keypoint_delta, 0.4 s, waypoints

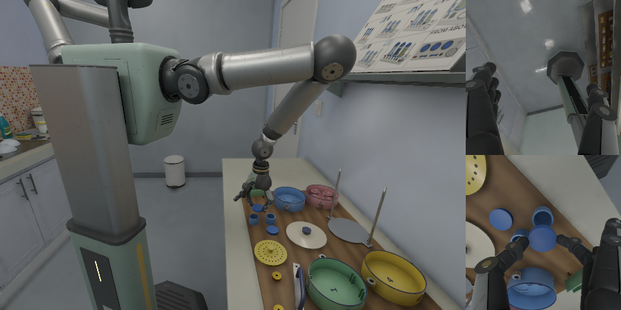R 106 469 703, -1 100 2, -79 -1 61, 39, tips 0 -30 145, 23 90 139, 0 26 146, -23 83 142. L -543 64 1181, 0 100 0, 94 0 -34, 126, tips 0 76 145, 23 -74 147, 0 -74 147, -23 -74 147. Base. Camera 1367, 1 35 94, 100 -2 0

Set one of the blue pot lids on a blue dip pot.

R500500502489499509512500491t500507499i500501500m500491498r500500500 L499500499500499500500500500 B500500500
